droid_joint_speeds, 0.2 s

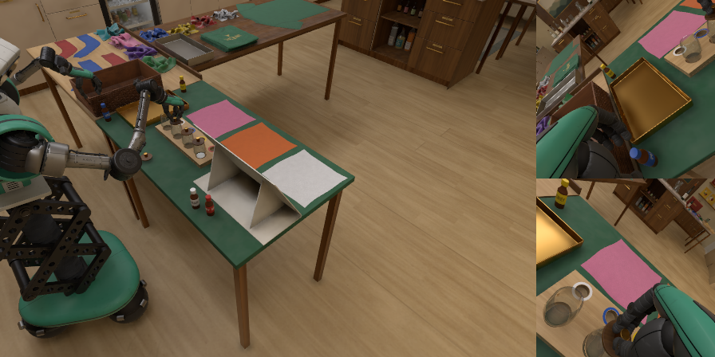R joints 65 20 -46 88 32 -86 35, 619 -62 941, -1 0 -100, 99 15 -1, 4, tips 15 34 124, 24 50 125, 6 56 126, -10 43 56, -22 42 51. L joints 15 62 8 142 56 -95 41, 404 271 992, 0 1 -100, -100 0 0, 41, tips 15 -19 124, 21 -75 125, 4 -75 125, -12 -76 122, -27 -78 110. Torso joints 232. Base. Camera 67 -1270 1792, 49 53 -69, 75 -67 2

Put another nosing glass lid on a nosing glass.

[-0.02, 0.00, -0.01, -0.02, -0.02, 0.04, 0.00, 1.00, 0.000, 0.000, 0.000, 0.000, 0.000, 0.000, 0.000, 0.000, 0.000, 0.000, 0.000, 0.000, 0.000, 0.000, 0.000, 0.00, 0.00, 0.00, 0.00, 0.00, 0.00, 0.00, 0.57, 0.000, 0.000, 0.000, 0.000, 0.000, 0.000, 0.000, 0.000, 0.000, 0.000, 0.000, 0.000, 0.000, 0.000, 0.000, 0.000, 0.000, 0.000, 0.00]
